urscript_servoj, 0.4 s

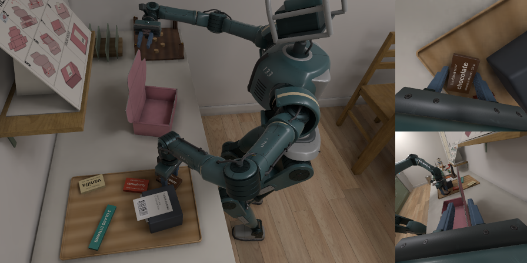R joints 83 34 -69 42 148 -86 99, 613 -174 261, -1 97 -25, 100 1 -1, 30. L joints 104 63 -124 109 89 -68 19, 419 318 20, 0 1 -100, 44 90 1, 56. Torso joints 336. Base. Camera 308 908 953, 3 -67 -74, -99 -11 6
servoj([1.4445, 0.5944, -1.2077, 0.7337, 2.5893, -1.5086, 1.7192]) # right
rq_move(186) # right
servoj([1.8234, 1.0927, -2.1604, 1.8997, 1.5541, -1.1936, 0.3230]) # left
rq_move(125) # left
set_torso([0.336])
set_base([0.000, 0.000, 0.0000])

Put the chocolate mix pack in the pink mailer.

servoj([1.4445, 0.5949, -1.2077, 0.7351, 2.5892, -1.5079, 1.7196]) # right
servoj([1.8238, 1.0963, -2.1594, 1.9020, 1.5529, -1.1922, 0.3221]) # left
rq_move(139) # left
set_base([0.000, 0.000, -0.0004])
